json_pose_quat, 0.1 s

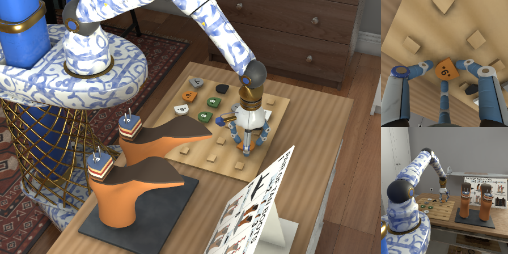R 626 -79 28, 0 0 -100, -18 98 0, 52, tips 0 -34 146, 30 17 146, -30 17 147. Base. Camera 882 -1193 1100, -27 70 -66, 94 35 -2
{"arm": {"position": [0.626, -0.079, 0.028], "rotation": [0.002, -0.089, 0.996, -0.001], "gripper": 0.052, "thumb": [0.000, -0.034, 0.146], "index": [0.030, 0.017, 0.146], "middle": [-0.030, 0.017, 0.147]}, "base": [0.000, 0.000, 0.000]}

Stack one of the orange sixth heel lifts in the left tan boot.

{"arm": {"position": [0.626, -0.080, 0.028], "rotation": [0.003, -0.089, 0.996, -0.001], "gripper": 0.050, "thumb": [0.000, -0.032, 0.146], "index": [0.028, 0.016, 0.146], "middle": [-0.027, 0.016, 0.146]}}
